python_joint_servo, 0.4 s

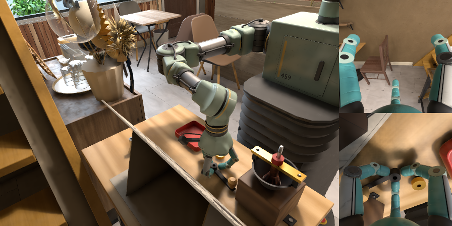R joints 88 15 -93 100 -125 105 30, 455 -6 3, 0 0 -100, -93 -38 0, 24, tips 0 -21 132, 17 10 133, -17 9 132. L joints -17 71 72 135 -141 83 -55, 399 509 381, 99 14 -7, 15 -89 43, 142, tips 0 82 147, 71 -41 147, -71 -41 147. Torso joints 243. Base. Camera 802 324 540, -43 -70 -57, -82 56 -7
right.servo_j([1.541, 0.265, -1.617, 1.752, -2.186, 1.835, 0.521])
right.gripper.move(0.024)
right.move_thumb(0.000, -0.021, 0.132)
right.move_index(0.017, 0.010, 0.133)
right.move_middle(-0.017, 0.009, 0.132)
left.servo_j([-0.297, 1.243, 1.252, 2.350, -2.453, 1.441, -0.963])
left.gripper.move(0.142)
left.move_thumb(0.000, 0.082, 0.147)
left.move_index(0.071, -0.041, 0.147)
left.move_middle(-0.071, -0.041, 0.147)
torso.move(0.243)
base.move(0.000, 0.000, 0.000)

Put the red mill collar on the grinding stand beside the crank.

right.servo_j([1.542, 0.264, -1.617, 1.748, -2.185, 1.838, 0.525])
right.gripper.move(0.033)
right.move_thumb(0.000, -0.024, 0.132)
right.move_index(0.022, 0.012, 0.133)
right.move_middle(-0.021, 0.013, 0.132)
